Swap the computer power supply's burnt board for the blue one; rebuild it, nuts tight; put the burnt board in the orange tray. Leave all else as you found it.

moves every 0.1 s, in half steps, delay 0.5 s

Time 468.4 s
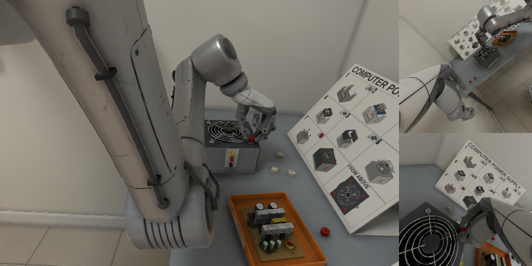C530 R543584387505600500600495507011t516536634i526562635m506563635r489547560e498565304 L447544455500600500401500510032t513482634i516416636m507453580r489457571e335496452

R498496498502384504500t499496500i500504500
R498498498502384504500t500499500i500504500m500503500r500498504
R500496498502384504500r500499505
R504496496502386504500r500499506e621358539
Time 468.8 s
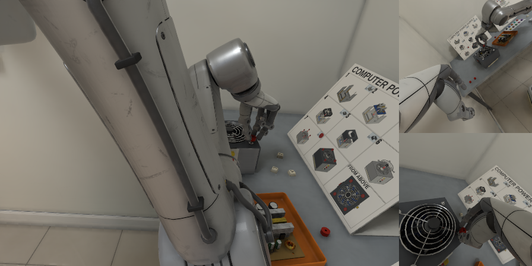C530 R543584387504600502577496563014t516535634i526564635m506565635r489547560e514559286 L447544455500600500401500510032t513482634i516416636m507453580r489457571e335496452

R506494496500386506500r500499506
R504494498500386506500r500499505e558426592
R500492500500384504500r500498504
R494494502500384504500
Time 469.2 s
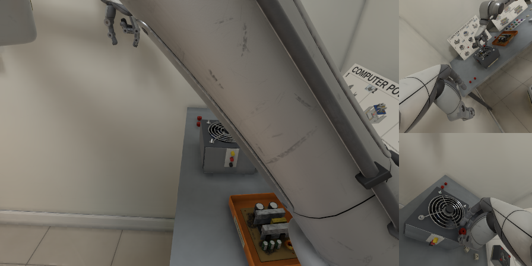C530 R543584387502600503504497600022t515531634i526568635m506569635r489547561e541538273 L447544455500600500401500510032t513482634i516416636m507453580r489457571e335496452

R496494502498384504500
R496494500498384502500r500500501
R496496500498382502500
R498498500496382500500
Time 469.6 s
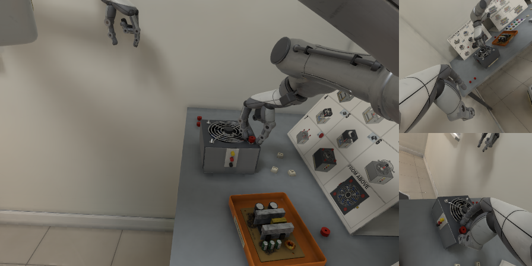C530 R544584387499600502430498572023t515531634i526570635m506570635r489545569e560515285 L447544455500600500401500510032t513482634i516416636m507453580r489457571e335495452

R498498500496392498500e482478607
R498496500496430498500
hold
R498498496498494500500
